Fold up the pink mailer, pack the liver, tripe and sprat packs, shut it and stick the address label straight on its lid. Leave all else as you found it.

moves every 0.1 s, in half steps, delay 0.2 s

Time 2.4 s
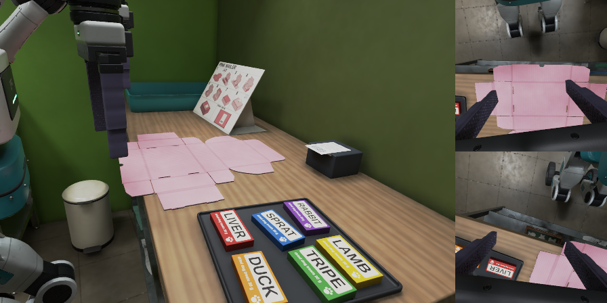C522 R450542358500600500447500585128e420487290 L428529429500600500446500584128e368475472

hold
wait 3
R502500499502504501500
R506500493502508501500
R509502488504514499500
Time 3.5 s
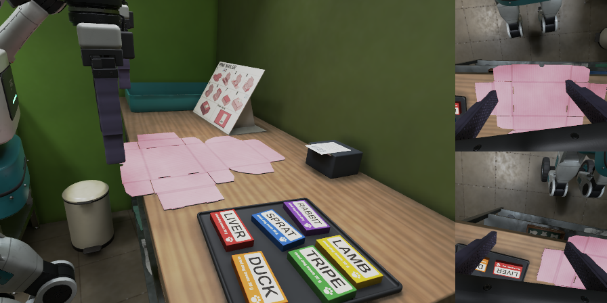C522 R452542355500600504458496591128e419490288 L428529429500600500446500584128e368475472

R518514478514536504500
R520518480515540506500
R521522485514540510500
R520526489513540512500e507556481
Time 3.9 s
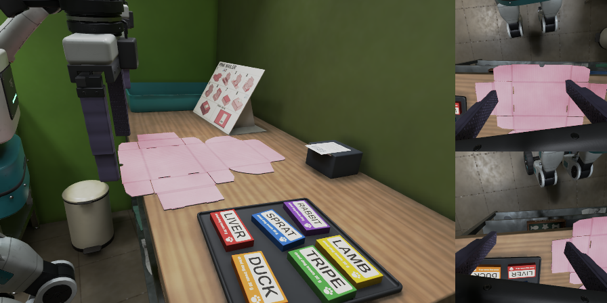C522 R456545350499599515483486597128e418499281 L428529429500600500446500584128e368475472

R520530495513540514500e516562486
R520532503512540516500e523564492
R520534511511538515500e527562499
R517536521508536517500e533560507
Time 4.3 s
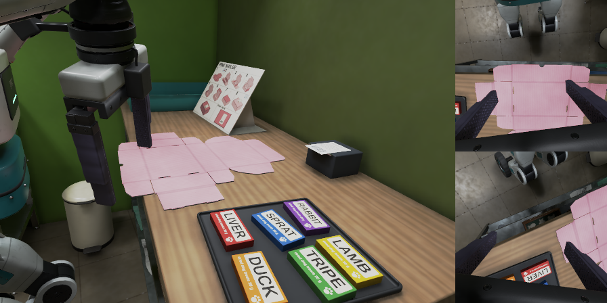C522 R461551349496596526515475596128e420512277 L428529429500600500446500584128e368475472

R517534531506532518500e544556515
R514532541504530518500e548550521
R515530547500528516500e550546530
R514524551496526514500e553536536 Le500500500
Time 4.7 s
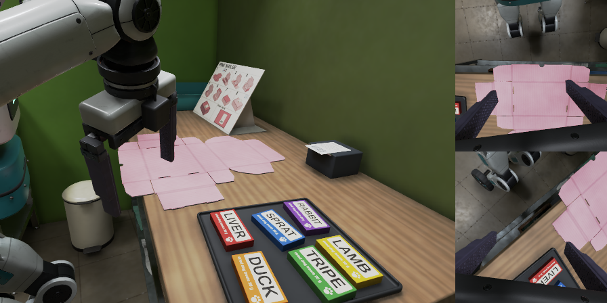C522 R464557353492594533540473587128e427525278 L428529429500600500446500584128e368475472

R513520555493524511500e553524541
R512514559492524508500e554510547 Le499500502
R510512556488522507500e548498548 Le500502500
R510506550487522503500e546490547
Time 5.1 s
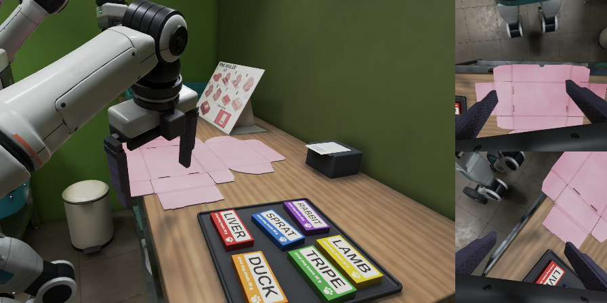C522 R468563366488594532562482577128e439533286 L428529429500600500446500584128e368475472

R511500546486522498500e539482547 Le499498502
R510498542485520494500e533476546
R511496536484520492500e530472545
R513494530484520490500e524468541
